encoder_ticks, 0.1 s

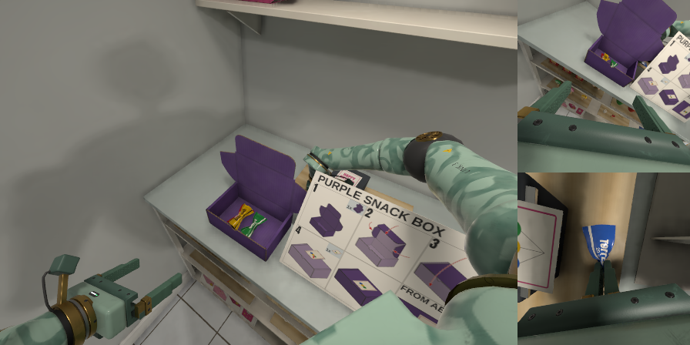R joints 69 46 -106 63 -120 78 -49, 446 -435 22, -16 -18 -97, -77 63 0, 4. L joints -4 32 -21 136 -156 69 -17, 351 88 204, 49 -68 -55, -69 -68 24, 110. Torso joints 457. Base. Head -24 45. Camera 106 -33 658, 65 -29 -70, -41 -91 0
2835,2570,842,2763,683,2930,1489,4,2005,2409,1804,3596,272,2832,1851,110,457,0,0,2048,1772,2555

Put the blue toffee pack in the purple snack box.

2833,2567,842,2756,685,2929,1486,0,2006,2408,1803,3595,271,2833,1851,110,457,0,0,2048,1772,2555
